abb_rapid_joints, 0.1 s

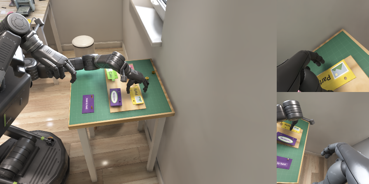R joints 162 11 -74 88 -79 108 -99, 435 32 1063, 0 0 -100, 100 0 0, 74, tips 15 2 124, 23 92 126, 7 91 125, -10 41 66, -21 39 60. L joints 105 35 -52 86 43 -104 54, 700 260 833, 1 0 -100, -92 -40 -1, 75, tips 15 -2 124, 23 -92 126, 7 -92 125, -10 -40 66, -21 -39 60. Torso joints 55. Base. Camera 796 -489 1563, -8 71 -70, 98 17 6
T_ROB_R: MoveAbsJ [162.1,10.5,-74.4,88.2,-78.6,107.8,-98.9], vmax, fine, tool0;
T_ROB_R: g_MoveTo 74.3;
T_ROB_R: Set_thumb [15.2,2.1,124.2];
T_ROB_R: Set_index [23.3,91.5,125.6];
T_ROB_R: Set_middle [6.5,91.4,125.4];
T_ROB_R: Set_ring [-9.7,40.7,65.9];
T_ROB_R: Set_little [-21.2,39.5,59.8];
T_ROB_L: MoveAbsJ [105.3,35.3,-52.0,86.0,43.3,-103.7,54.3], vmax, fine, tool0;
T_ROB_L: g_MoveTo 74.6;
T_ROB_L: Set_thumb [15.2,-2.1,124.2];
T_ROB_L: Set_index [23.2,-91.6,125.6];
T_ROB_L: Set_middle [6.5,-91.8,125.3];
T_ROB_L: Set_ring [-10.1,-40.2,66.2];
T_ROB_L: Set_little [-21.5,-39.4,59.5];
Set_torso [55.4];
Set_base [0.0,0.0,0.0];

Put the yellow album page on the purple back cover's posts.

T_ROB_R: g_MoveTo 74.6;
T_ROB_R: Set_thumb [15.3,1.9,124.2];
T_ROB_R: Set_index [23.2,91.7,125.6];
T_ROB_R: Set_middle [6.8,91.7,125.3];
T_ROB_R: Set_ring [-9.8,40.7,66.0];
T_ROB_R: Set_little [-21.0,39.5,59.9];
T_ROB_L: MoveAbsJ [104.1,35.6,-52.1,86.8,43.0,-103.1,54.9], vmax, fine, tool0;
T_ROB_L: g_MoveTo 74.8;
T_ROB_L: Set_thumb [15.3,-1.8,124.2];
T_ROB_L: Set_index [23.2,-91.7,125.6];
T_ROB_L: Set_middle [6.8,-92.2,125.3];
T_ROB_L: Set_little [-21.2,-39.4,59.6];
Set_base [0.1,0.0,0.0];
